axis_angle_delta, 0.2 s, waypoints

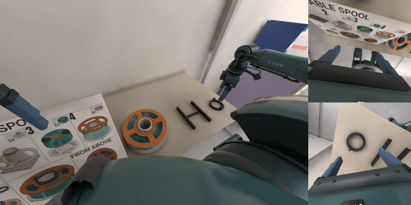R 316 -569 115, 0 1 -100, -58 81 1, 110. L 300 170 314, 0 0 -100, 0 -100 0, 110. Base. Camera 101 -37 485, 62 -32 -72, -46 -89 0

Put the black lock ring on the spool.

right position: -0.1 -2.0 -5.3; rotation: -0.76 -0.18 -0.63 0.4
left position: 0.1 0.0 0.0; rotation: -0.26 -0.96 -0.10 0.3
base: 0.0 0.0 0.0
